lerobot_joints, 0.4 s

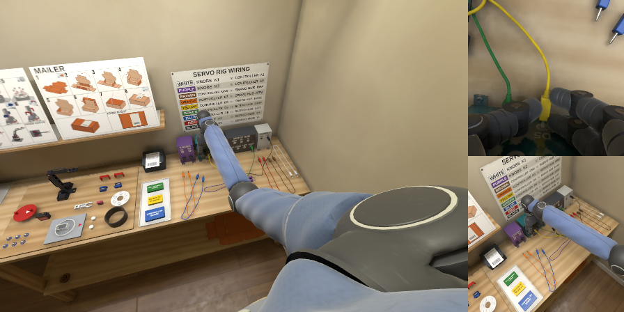R joints 38 7 10 57 -4 -97 -83, 951 -413 58, -2 1 -100, 27 96 0, 6, tips 0 -16 176, 15 13 178, -15 12 177. Torso joints 925. Base. Head -34 45. Camera 126 -51 943, 59 -39 -71, -55 -83 0
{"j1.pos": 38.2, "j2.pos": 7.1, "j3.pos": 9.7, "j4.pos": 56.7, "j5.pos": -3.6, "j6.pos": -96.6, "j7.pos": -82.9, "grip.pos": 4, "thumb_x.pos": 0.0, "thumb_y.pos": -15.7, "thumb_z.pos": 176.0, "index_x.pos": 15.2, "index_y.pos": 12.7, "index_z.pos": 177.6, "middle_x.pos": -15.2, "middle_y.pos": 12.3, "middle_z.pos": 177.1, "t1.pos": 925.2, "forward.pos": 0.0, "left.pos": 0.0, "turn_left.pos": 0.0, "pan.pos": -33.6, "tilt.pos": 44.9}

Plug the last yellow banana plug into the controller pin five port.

{"j1.pos": 39.0, "j2.pos": 7.3, "j3.pos": 9.7, "j4.pos": 55.2, "j5.pos": -3.7, "j6.pos": -95.9, "j7.pos": -82.9, "grip.pos": 0, "thumb_x.pos": 0.0, "thumb_y.pos": 10.6, "thumb_z.pos": 162.7, "index_x.pos": 15.2, "index_y.pos": -8.4, "index_z.pos": 167.6, "middle_x.pos": -15.2, "middle_y.pos": -6.8, "middle_z.pos": 168.1, "t1.pos": 925.2, "forward.pos": 0.0, "left.pos": 0.0, "turn_left.pos": 0.0, "pan.pos": -33.4, "tilt.pos": 44.9}
